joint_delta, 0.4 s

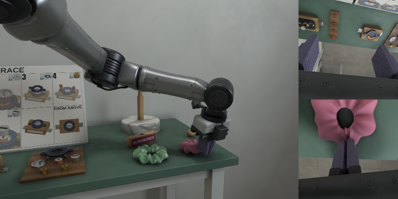R joints 66 24 113 95 124 92 -137, 219 -682 30, 27 5 -96, 18 -98 0, 2. L joints 95 31 -79 113 99 -100 83, 446 87 332, 0 0 -100, 0 -100 0, 94. Torso joints 390. Camera -355 -331 298, 94 -30 -18, -30 -95 -1

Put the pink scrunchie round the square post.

R598477445541469579489498 L499500500501499501500500
